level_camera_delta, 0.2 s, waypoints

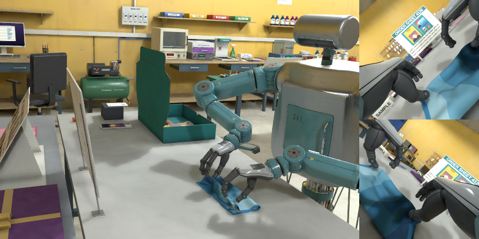R 136 522 1169, -35 88 -32, -66 -47 -59, 38, tips 15 21 124, 21 73 125, 4 73 125. L 192 521 1017, -46 88 -8, 87 47 15, 38, tips 15 -20 124, 21 -73 125, 4 -73 125. Base. Camera 568, 1 27 96, 100 -5 0

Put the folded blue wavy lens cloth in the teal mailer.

R499500500500500500501t500500500i500501500m500500500 L499500500500500500501t500500500i500501500m500500500
